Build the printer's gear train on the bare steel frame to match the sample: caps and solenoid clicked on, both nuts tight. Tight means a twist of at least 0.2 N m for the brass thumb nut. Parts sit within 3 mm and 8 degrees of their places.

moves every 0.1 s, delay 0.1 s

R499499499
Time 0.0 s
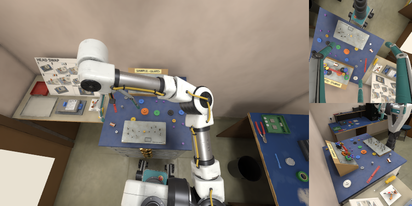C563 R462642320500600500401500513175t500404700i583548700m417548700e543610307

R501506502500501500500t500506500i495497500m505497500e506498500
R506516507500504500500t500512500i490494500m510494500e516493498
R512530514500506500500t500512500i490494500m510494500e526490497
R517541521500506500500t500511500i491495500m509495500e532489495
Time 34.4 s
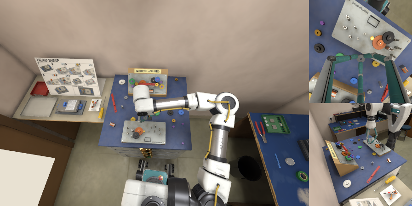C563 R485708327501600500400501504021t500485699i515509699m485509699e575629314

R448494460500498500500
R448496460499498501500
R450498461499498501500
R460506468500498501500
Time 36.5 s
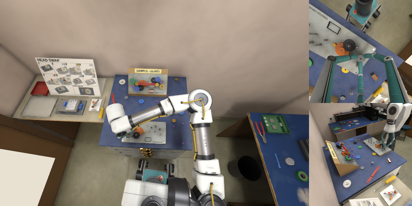C563 R461712308500600500400500500021t500484699i515509699m485509699e552629316

hold
R499502499
R499505499
R499506499
R499505499
R499503499
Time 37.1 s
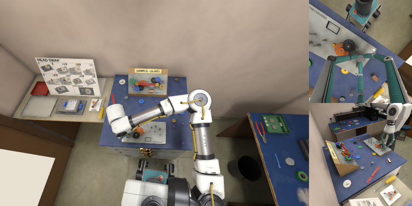C563 R461714308500600500400500500021t500484699i515509699m485509699e552630317

R499503499
hold
hold
hold
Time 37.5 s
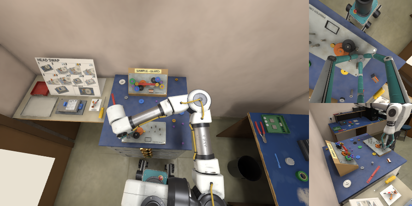C563 R461715308500600500400500500021t500484699i515509699m485509699e552630317

Rt500507498i489494496m511494496
Rt500502499i496498499m504498499
Rt500499500i501500500m499500500
Rt500499500i501501500m499501500
Rt500498500i502501500m499501500
Rt500498500i502501500m498501500
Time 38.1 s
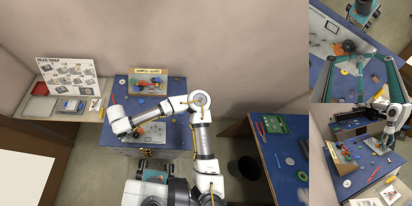C563 R461715308500600500400500500025t500482699i517510699m483510700e552630317

Rt500494500i505502500m495502500
Rt500489500i509505500m491505500
Rt500489500m492505500
Ri505503500
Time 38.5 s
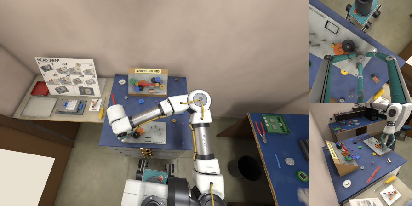C563 R461715308500600500400500500045t500471699i525515699m475514700e552630317

Ri502501500
Rt500499500
R499498499
R499488499
R499478500
